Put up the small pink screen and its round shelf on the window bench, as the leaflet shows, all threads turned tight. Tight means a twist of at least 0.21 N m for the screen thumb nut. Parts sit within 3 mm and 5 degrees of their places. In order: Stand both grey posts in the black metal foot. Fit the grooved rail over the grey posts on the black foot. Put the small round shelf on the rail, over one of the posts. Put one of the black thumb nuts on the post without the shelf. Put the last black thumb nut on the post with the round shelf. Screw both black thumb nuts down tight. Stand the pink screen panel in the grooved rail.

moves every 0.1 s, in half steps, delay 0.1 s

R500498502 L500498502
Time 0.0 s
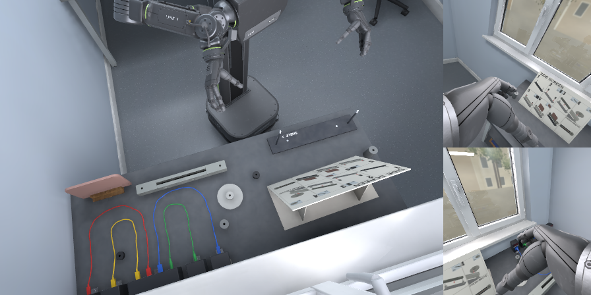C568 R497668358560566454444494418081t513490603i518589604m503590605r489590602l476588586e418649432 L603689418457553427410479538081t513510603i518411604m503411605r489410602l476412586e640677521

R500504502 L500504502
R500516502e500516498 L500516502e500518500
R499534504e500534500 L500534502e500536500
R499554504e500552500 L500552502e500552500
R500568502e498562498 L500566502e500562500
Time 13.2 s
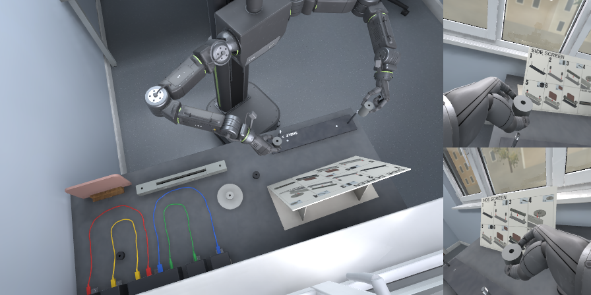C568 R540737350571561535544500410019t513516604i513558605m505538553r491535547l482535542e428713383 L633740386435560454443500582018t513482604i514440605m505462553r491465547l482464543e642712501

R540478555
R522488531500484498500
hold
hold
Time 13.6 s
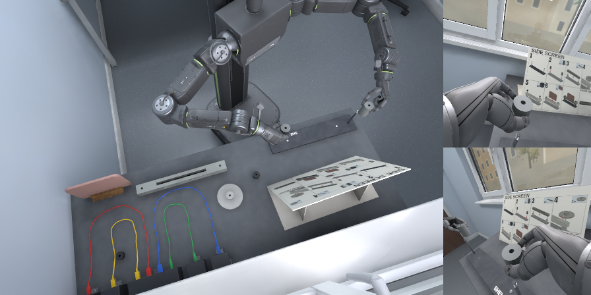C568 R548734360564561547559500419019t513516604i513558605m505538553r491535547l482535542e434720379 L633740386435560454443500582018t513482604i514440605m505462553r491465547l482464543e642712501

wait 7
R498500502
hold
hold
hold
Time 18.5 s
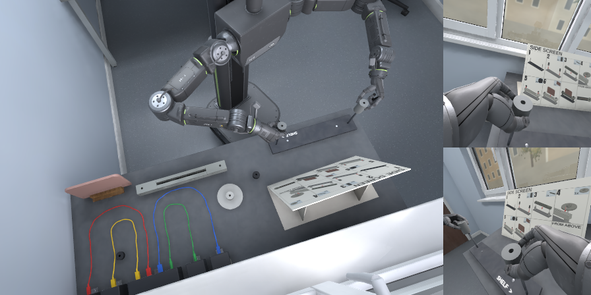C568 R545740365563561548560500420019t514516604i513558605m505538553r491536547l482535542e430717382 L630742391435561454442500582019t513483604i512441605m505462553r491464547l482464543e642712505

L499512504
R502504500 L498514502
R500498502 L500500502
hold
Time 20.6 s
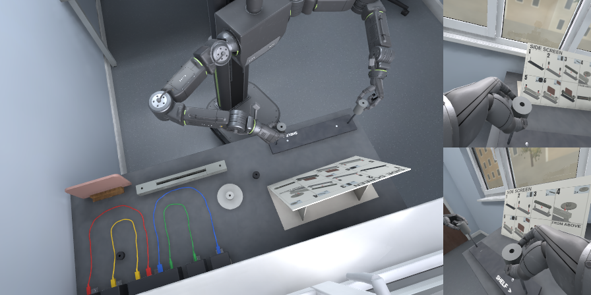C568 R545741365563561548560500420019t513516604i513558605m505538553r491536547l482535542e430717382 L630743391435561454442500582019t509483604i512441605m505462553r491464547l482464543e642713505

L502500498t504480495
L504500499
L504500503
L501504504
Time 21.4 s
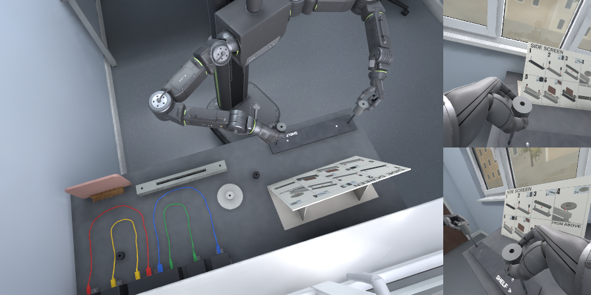C568 R545741365563561548560500420019t513516604i513558605m505538553r491536547l482535542e430717382 L630744390435561455442500582019t511483604i512441605m505462553r491464547l482464543e642713505

L500508502
L500506500
L500504502
L502502502
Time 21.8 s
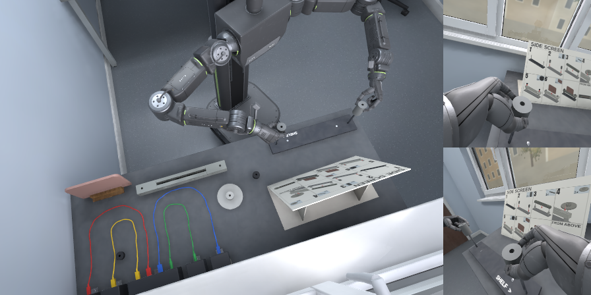C568 R545741365563561548560500420019t513516604i513558605m505538553r491536547l482535542e430717382 L630746390435561455442500582019t511483604i512441605m505462553r491464547l482464543e642714505

L501502506
L499502506t504480495i503518495
L495502505
L493502503
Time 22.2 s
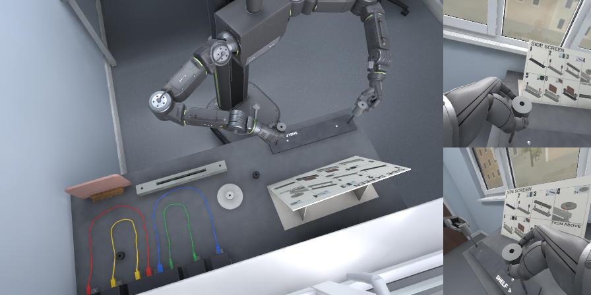C568 R545741365563561548560500420019t513516604i513558605m505538553r491536547l482535542e430717382 L631746391435561455442500582019t511483604i512441605m505462553r491464547l482464543e641714505

L496502499
L498502498
L500504500
hold
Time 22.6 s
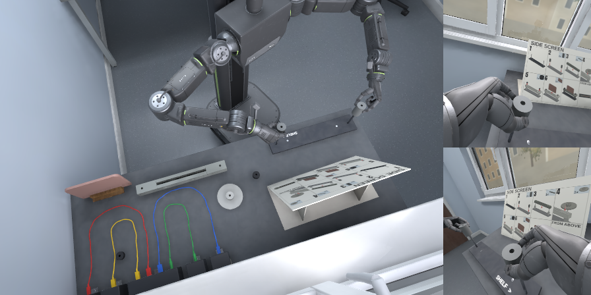C568 R545741365563561548560500420019t513516604i513558605m505538553r491536547l482535542e430717382 L630747390435561454442500582019t512483604i513441605m505462553r491464547l482464543e641715505

L499502504
hold
hold
L500498502
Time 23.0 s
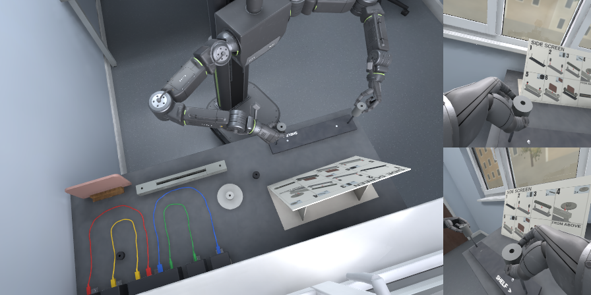C568 R545741365563561548560500420019t513516604i513558605m505538553r491536547l482535542e430717382 L630747390435561454442500582019t512483604i513441605m505462553r491464547l482464543e641715505

hold
hold
R500526502 L500520502
R500554502 L500542502
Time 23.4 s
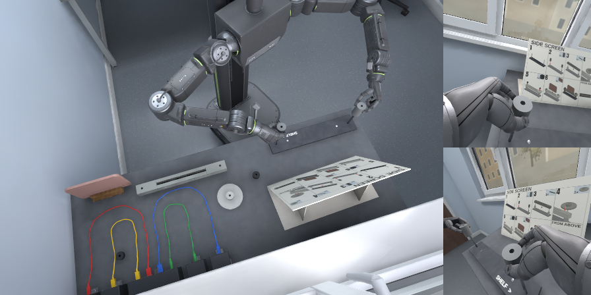C568 R545741365563561548560500420019t513516604i513558605m505538553r491536547l482535542e430717382 L630748390435561455442500582019t512483604i513441605m505462553r491464547l482464543e641715504

R500580502 L500562502
R500590502 L500570502
R500594502 L500572502
R500594502 L499572504e496530491
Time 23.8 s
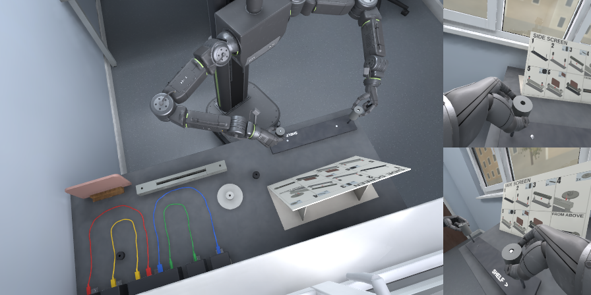C568 R545751365563561548560501420019t514516604i513558605m505538553r491536547l482535542e431720382 L630755390435561455443500582019t512483604i513441605m505462553r491464547l482464543e641719504

R500592502 L497570504
R500586502 L500564502
R498566502 L500550502
R498540502 L500532502
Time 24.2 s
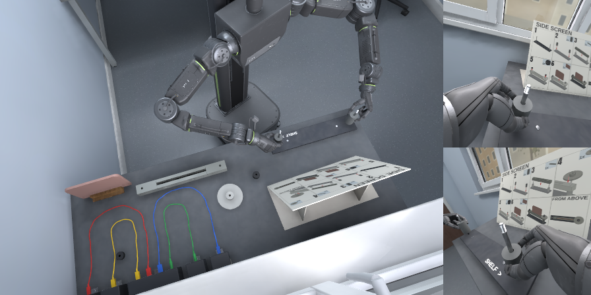C568 R545767365563561548560500420019t514516604i513558605m505538553r491536547l482535542e432726382 L630768390435561455443500582019t513483604i513441605m505462553r491464547l482464543e640724502

R498520502 L500516502
hold
hold
hold
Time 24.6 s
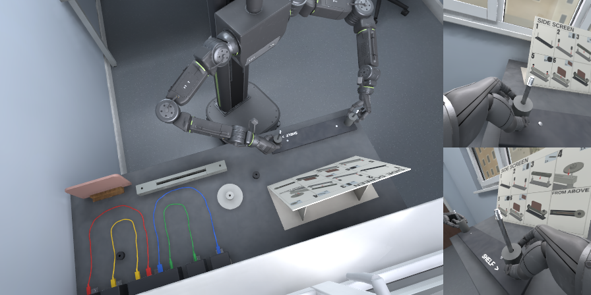C568 R545770365563561548560500420019t514516604i513558605m505538553r491536547l482535542e433728382 L630770391435561454442500582019t513483604i513441605m505462553r491464547l482464543e640726502

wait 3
Rt500510498i501490497 Lt501490498i501510498
Rt499500500i500499500 Lt499500500i500501500
Rt500499500i500501500 Lt500501500i500499500
Rt500499500i500502500 Lt500501500i500498500
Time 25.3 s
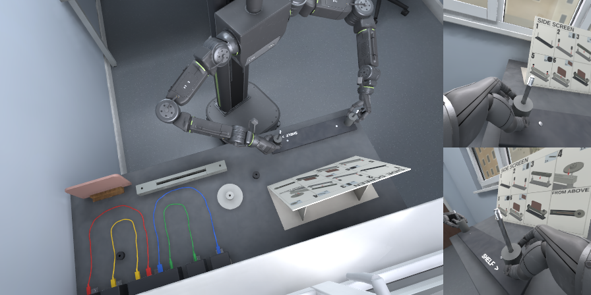C568 R545770365563561548560500420022t514514605i513559605m505538553r491536547l482535542e433728382 L630770391435561454442500582020t513484604i513440606m505462553r491464547l482464543e640726502

Rt500499500i500502500 Lt500502500i500498500
R500498502t500498500i500502500 Lt500502500i500498500
Rt499492500i500509500m500499503r500498502l500498502 Lt500508500i500492500m500501503r500502502l500502502
Rt499491500i500512500m500499506r500497503l500498504 Lt500509500i500490500m500501506r500502503l500501502
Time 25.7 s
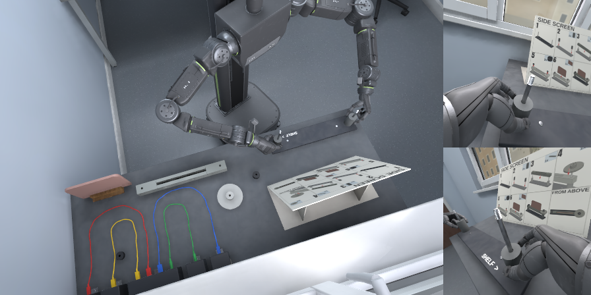C568 R545771364563561548560501420025t514512605i513561605m505538553r491536547l482535542e433728382 L630771390435561455442500582024t513486604i513437606m505463553r491464547l482465543e640726502

Rt499495500m500499506r500499505l500499503 Lm500501507r500502506l500501503
Rm500500505r500500504l501500505 Lt499503500m500500505
Rm500500504r500500502 Lm500500504l501502503
Rr500500502 Lr500500502l501501503
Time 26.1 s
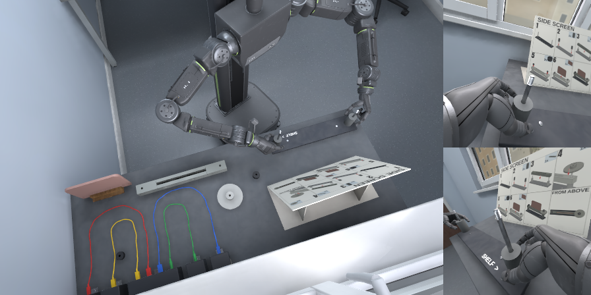C568 R545770364563561548560501420036t513506605i513573605m505537560r491534552l482533548e433728382 L630771390435561455442500582036t513494604i513428606m505464560r491466553l481466546e640726502

Rr500500502 Lr500500502l501501503
Rl500500501
R500498502r500500502
Ll500500501
R498480500 L501480504
R495448497 L507450508
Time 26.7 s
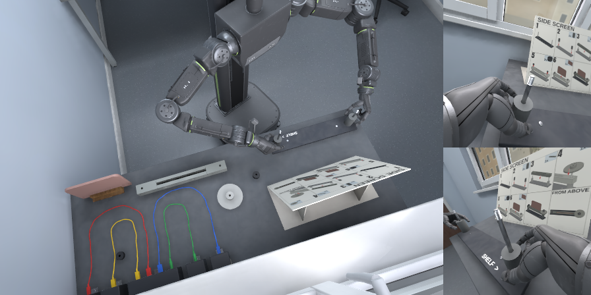C568 R545770364563561548560501420036t513506605i513573605m505537562r492534555l482533550e433728382 L630771390435561455442500582036t512494604i513428606m505464562r491466555l482467550e640726502

R489418494 L510418510
R487396493 L514398513
R485386493 L515388515
R485382493 L518384522e505450526
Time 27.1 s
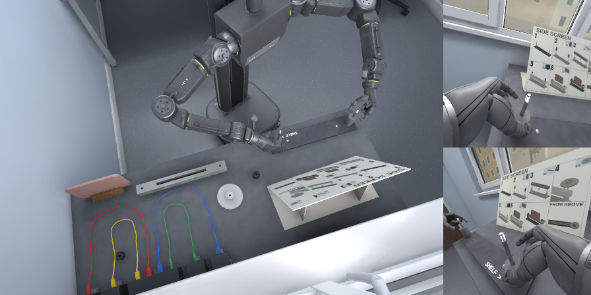C568 R544758363563561547560501420036t513506605i513573605m505537562r492534555l482533550e431723382 L632759392435561454442500582036t512494604i513428606m505464562r491466555l482467550e641722504

R480382488498504502500 L522392543502494498500
R469386481495512505500 L525406575505486495500
R458402475492520509500 L529424604506478493500
R453428472491526512500 L531438627506472491500
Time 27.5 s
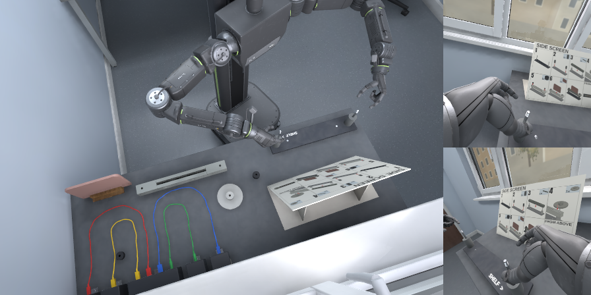C568 R540741360564563544557500418036t513506605i513573605m505537562r492534555l482533550e428713384 L636743399438563453439499579036t512494604i513428606m505464562r491466555l482467550e641713511

R458456475491524512500 L530450629508472491500
R473478482 L529460618508474493500
L521472588505480495500
L513484554
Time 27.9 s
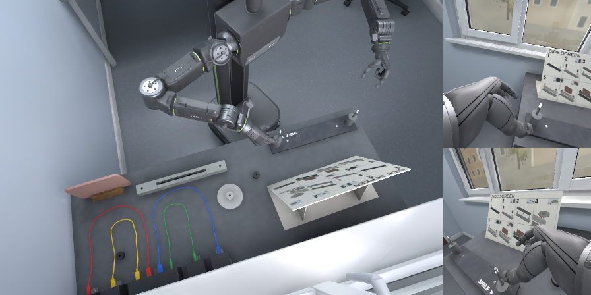C568 R535734357564568535547500412036t513506605i513573605m505537562r492534555l482533550e424705388 L641735418448567446428500569036t512494604i513428606m505464562r491466555l482467550e637709530

L505492526502494498500
hold
hold
L499498504
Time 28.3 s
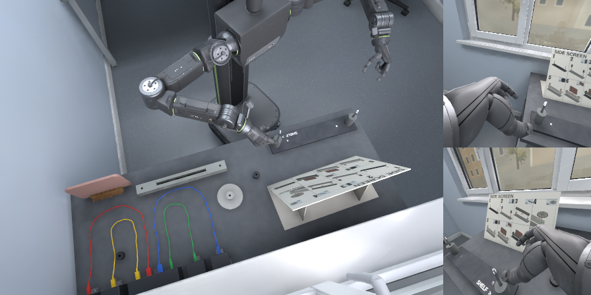C568 R534734356564569534547500412036t513506605i513573605m505537562r492534555l482533550e424704388 L642734422451568445425500566036t512494604i513428606m505464562r491466555l482467550e634709536

hold
B498499496
B493495484
B485491468
B476486452
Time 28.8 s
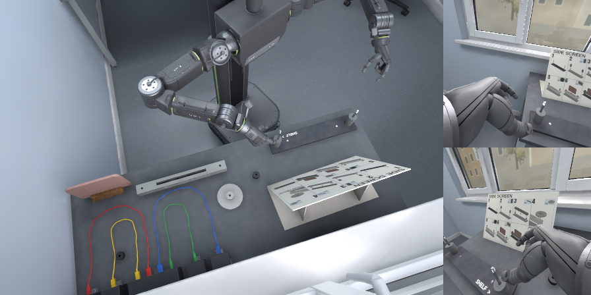C568 R531734356565569533545500411036t513506605i513573605m505537562r492534555l482533550e421704390 L641734420450568446426499568036t512494604i513428606m505464562r491466555l482467550e634709535

B470483440
B467481433
B466482431
B467482433
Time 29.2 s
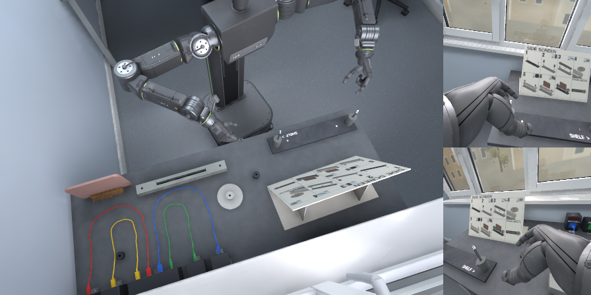C568 R496734360570569521530500404036t513506605i513573605m505537562r492534555l482533550e394704412 L615733406442568455439500579036t512494604i513428606m505464562r491466555l482467550e628709519

B471484440
R502498502 B477487452
B485491468
B493496485
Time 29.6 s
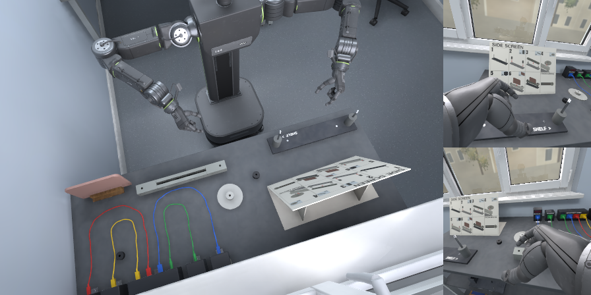C568 R461734371573568509512500401036t513506605i513573605m505537562r492534555l482533550e370704440 L586733395435568466454500589036t512494604i513428606m505464562r491466555l482467550e620709504

hold
hold
hold
hold
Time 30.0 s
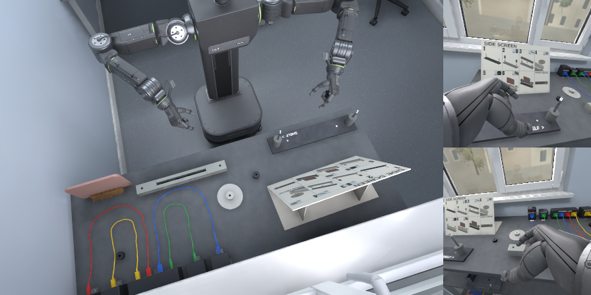C568 R457734373573569507510500400036t513506605i513573605m505537562r492534555l482533550e367704444 L582734393434568468456499590036t512494604i513428606m505464562r491466555l482467550e618709502

hold
hold
hold
R482514478499498504500t500498500i500502500 L471504484500502500500t500502500i500498500
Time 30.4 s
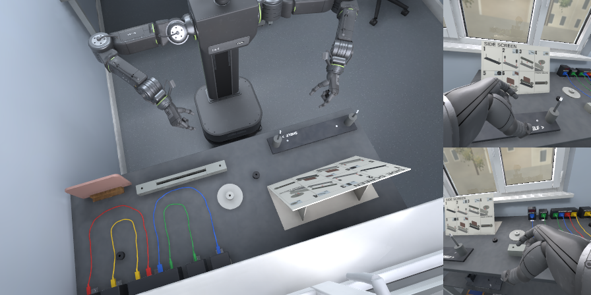C568 R457734373572569507510500400036t513506605i513573605m505537562r492534555l482533550e367704444 L582734393434568468456500590036t512494604i513428606m505464562r491466555l482467550e618709502

R461528451498496510500t500492500i500508500 L437510467500504502500t500507500i500492500
R440544424497492514500t500491500i500508500 L405514448500506502500t500509500i500491500
R427556407496490518500 L387518436500506502500
R423560400496490520500 L375520431498506502500
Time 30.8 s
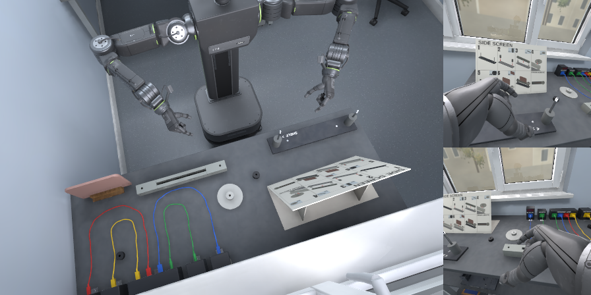C568 R453737367570571508512499401046t513499605i513579606m505537562r492534555l482533550e368707442 L575735389433568469457499590045t512500605i513421606m505464562r491466555l482467550e618709496

R421562400496490522500 L371520430498506502500e478506379
R419562399496490522500 L371520430498508502500e469506375
R419562397496492522500 L371520430497508504500
R420562395496492522500 L371522430497508504500
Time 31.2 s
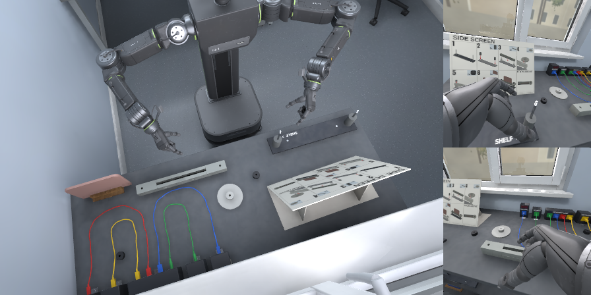C568 R440747351561578510517499402050t513496605i513581606m505537562r492534555l482533550e372718435 L556738378432567471461499592050t512504604i513418606m505464562r491466555l482467550e615710477

R422562396496492522500 L371524430
R421562398496490522500 L373530431498506502500e431528381
R423562400496490522500 L375536431498506502500e422530386
R431556410496492520500 L379548434498506502500e419532397
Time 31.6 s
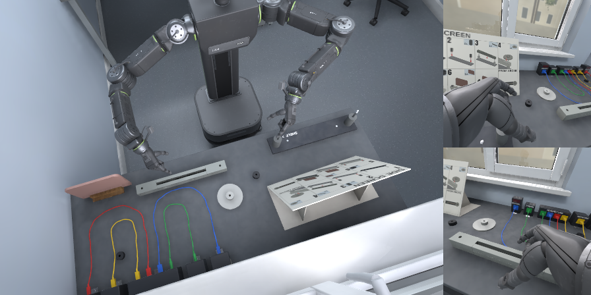C568 R427757335552584511522499403050t513496605i513581606m505537562r492534555l482533550e380729424 L536742367430566474464499593050t512504604i513418606m505464562r491466555l482467550e607713458

R444548425496494518500 L383556435498506502500e412540404
R463530451 L384564437500506502500
R481514476498498508500 L386568438499506504500
L388570438497506504500
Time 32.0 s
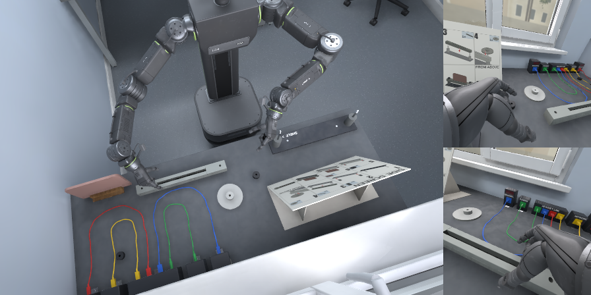C568 R417765322545589512527500404050t513496605i513581606m505537562r492534555l482533550e392731413 L517750356428565476468500595050t512504604i513418606m505464562r491466555l482467550e594718443

L390568438498506502500
L401562445498506502500e391540445
L418554454e405528458
L447536471
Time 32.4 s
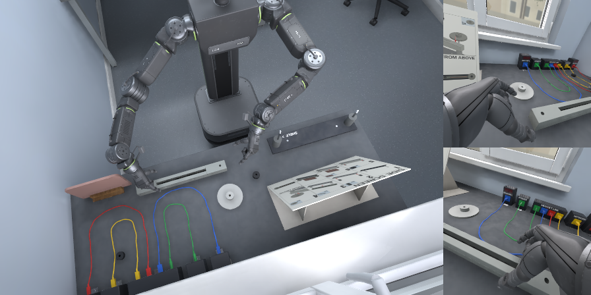C568 R416766320543589512527500404050t513496605i513581606m505537562r492534555l482533550e394731411 L500761346426564479472500596050t512504604i513418606m505464562r491466555l482467550e578726432

L473518484
hold
hold
L502500502
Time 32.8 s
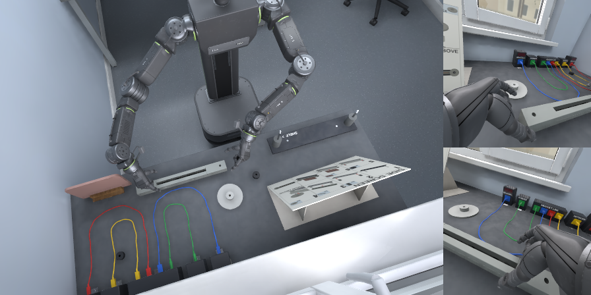C568 R416766320543590512527500404050t513496605i513581606m505537562r492534555l482533550e394731411 L493766342426564479473500596050t512504604i513418606m505464562r491466555l482467550e570728429

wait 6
R504496503
hold
L504498503
R503498505
hold
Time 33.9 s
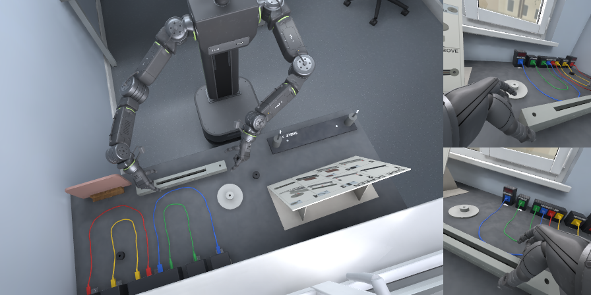C568 R416766320543590512527500404050t513496605i513581606m505537562r492534555l482533550e394731411 L493766342426564479472500596050t512504604i513418606m505464562r491466555l482467550e570728429

L502500502
hold
R504500503t500503500i500498500 L500502502t500497500i500502500
R513510507t500505500i500496500 L490512500t500494500i500504500
R525526509i500496500 L480526496500502500500i500504500
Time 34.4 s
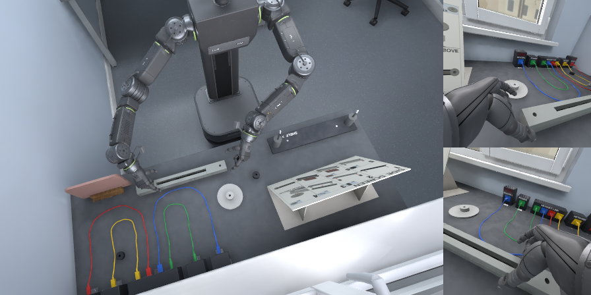C568 R416766320543590512527500404049t513497605i513580606m505537562r492534555l482533550e394731411 L493766342426564479472500596049t512503604i513419606m505464562r491466555l482467550e570728429

R534540513t500504500i500496500 L469540493t500495500i500504500
R540546514t500504500i500496500 L465548493t500495500i500504500
R538544514t500504500i500496500 L467546493t500495500i500504500
R532538513t500504500i500496500 L473540494t500496500i500504500
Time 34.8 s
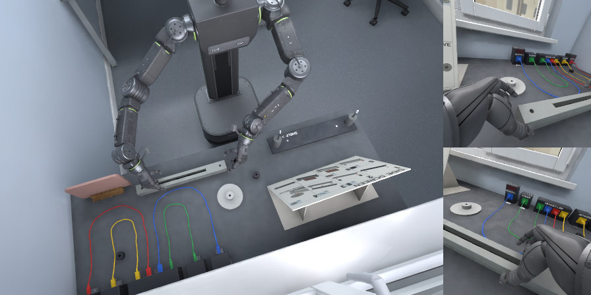C568 R420771322543590512527500404040t513503605i513575606m505537562r492534555l482533550e393734413 L489771341426564480473500596040t512496604i513424606m505464562r491466555l482467550e565731428

R522526511t500503500i500496500 L480526496t500496500i500504500
R515516507t500503500i500496500 L486516499i500504500
Rt500503500i500496500 Lt500497500i500504500
Rt500503500i500496500 Lt500496500i500504500
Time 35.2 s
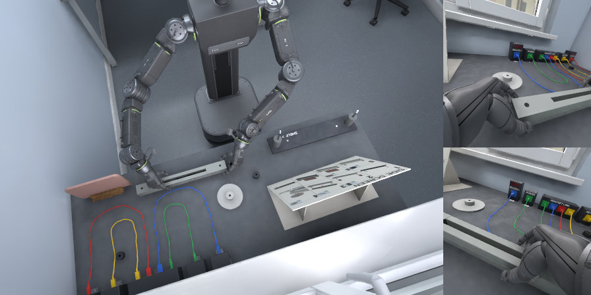C568 R424776323543590512527500404034t513507605i513570606m505537562r492534555l482533550e393737414 L485777339426564480473500596032t512491604i513429606m505464562r491466555l482467550e560735427

Rt500504500i500495500 Lt500496500i499504500
Rt500504500i500495500 Lt500496500i499505500
Rt500504500i500495500 Lt500496500i500505500
Rt500504500i499500500 Lt500501500i500506500
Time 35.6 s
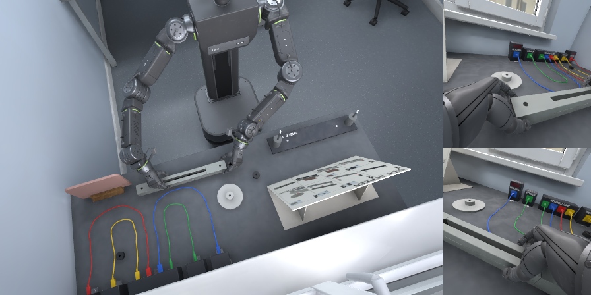C568 R425776323543590511527499404027t513511605i513565606m505537562r492534555l482533550e393737414 L485777339426564480473500596026t512487604i512434606m505464562r491466555l482467550e559735427

Rt500504500 Li500506500
Rt500504500 Lt501495499i501506499
Rt499501500 Lt501486498i502513497m500500498r500499498l500499498
Rt500507499i501491499m500500499r500500499 Lt502478495i503519494m500500497r500500497l501500498
Rt501515497i502483497m500500497r500500498l500500498 Lt502477495i503520494l501500498
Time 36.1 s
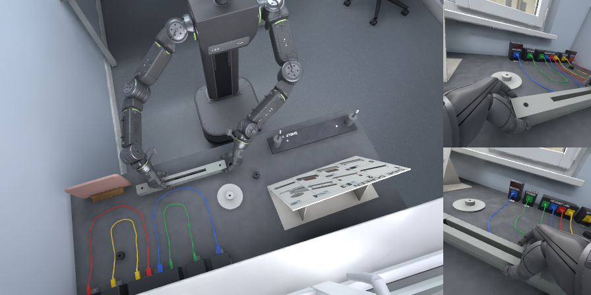C568 R425776323543590511527499404024t513514605i512566606m505537562r492534555l482533550e393737414 L485777339426564480473500596023t513487604i513439605m505464562r491466555l482467550e559735427

Rt502522494i503478494r500500497 Lt502477495i503520494m500500497r500500498l501500498
Rm500500497l501500498 Lm500500497r500500498
Rt501524494i502479495m500500497r500500498l501501498 Lr500500498l500500498
Rt501523494i502480495r500500498 Lm500500497r500500498l500500498
Rm500500497r500500498l500500498
L500498502m500500498r500500498l500500498
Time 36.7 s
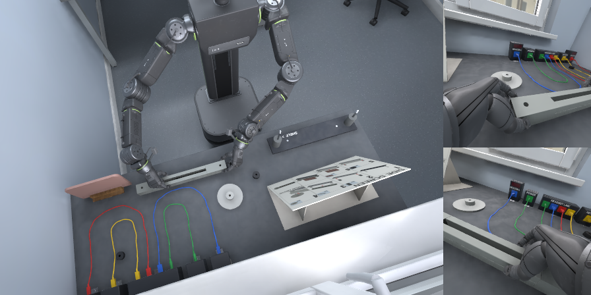C568 R425776323543590512527500404022t513515604i512562605m505537557r491534552l482534547e393737414 L485777339426564480473500596022t513486604i514439605m505464556r492466550l482467545e559735427

Rm500500498r500500498l500500498
Rm500500498r500500498 Lm500499498r500499498l500499499
hold
Rm500501498r500501498l500501498
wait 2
R503470505 L501466504t503478495r500499499l500499499
R509440506r500501499 L507434506e520460492
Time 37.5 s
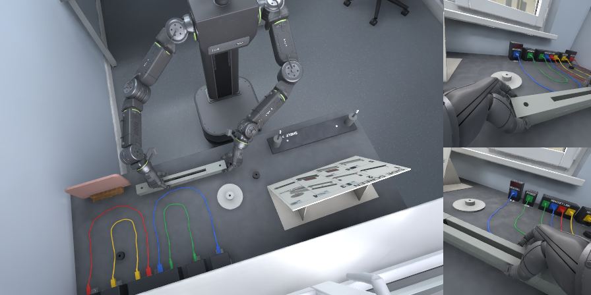C568 R425776323543590512527500404022t513515604i512562605m505538553r492535548l482535543e393737414 L485777339426564480473500596023t513486604i514439605m505463553r492466548l482466544e559735427

R532414513t502520496i503482496 L529412510e546446497
R559406520t502522495i503480495r500501499 L557408520e568442506
R586414530t503523494i503479494 L584418530e590446521
R603428534 L603428534e598452531
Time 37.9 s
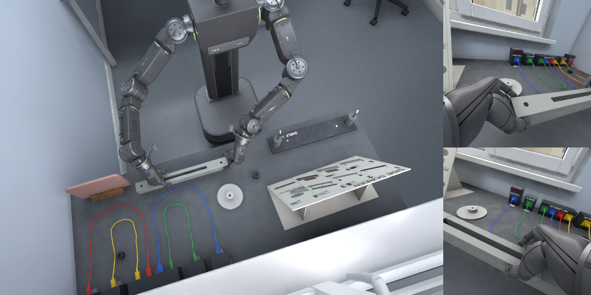C568 R428767324543590512527500404022t512516604i512562606m505538553r492535547l482535543e391734415 L488767340426564479473500596023t513486604i514439605m505463553r492465547l482465543e565729427

R613436536500498500500r500501500e504484491 L613436536e600452539
R617440539 L615440536e597454547
R619440539 L617442539e595450554
R619440539 L619442539e588450557
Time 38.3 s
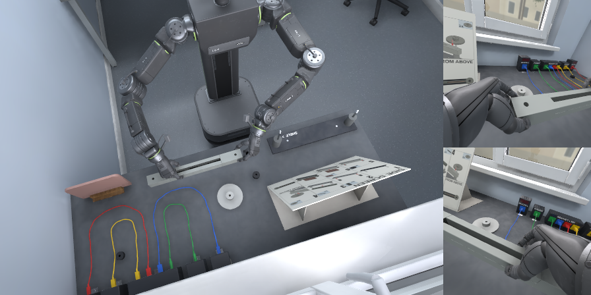C568 R445756329542590512527500404022t512516604i512562605m505538553r492536547l482535543e391731414 L504756345426564479473500596023t513486604i514439605m505463553r492465547l482465543e581722433

R621442539 L621446539e582450560
R621446539 L621446539e575452563
R622450540 L621450539e572456568
R622452540 L622452540e567462571
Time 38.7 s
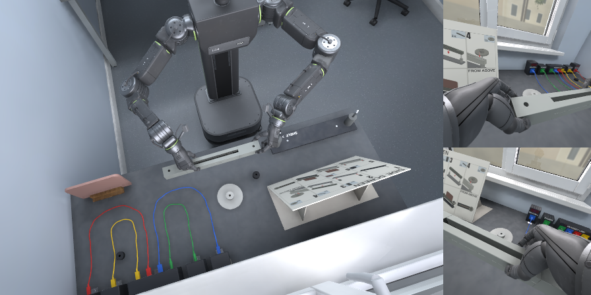C568 R463748334542590512527500404022t512516604i512562605m505538553r492536547l482535543e395730410 L522748350426564479473500596023t513486604i514439605m505463553r492465547l482465543e594714442

R624454540e543498472 L622454540e560472574
R624454540e540490474 L624456540e554480575
R624458540 L624462540e548492573
R627462539e574472456 L624464540t504477495i501520494r500499500
